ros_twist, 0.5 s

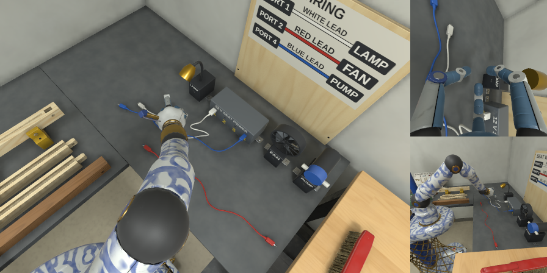R 607 339 98, 47 71 -52, 86 -24 46, 34, tips 0 -25 146, 22 13 147, -22 13 146. Base. Camera 340 -65 826, 34 29 -90, 71 -70 4

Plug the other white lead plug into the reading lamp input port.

twist: {linear: {x: -0.044, y: 0.060, z: -0.023}, angular: {x: -0.04, y: 0.05, z: 0.63}}
gripper: {position: 0.034}
thumb: {thumb_x: 0.000, thumb_y: 0.000, thumb_z: 0.000}
index: {index_x: 0.000, index_y: 0.000, index_z: 0.000}
middle: {middle_x: 0.000, middle_y: 0.000, middle_z: 0.000}
cmd_vel: {linear: {x: 0.000, y: 0.000}, angular: {z: 0.000}}
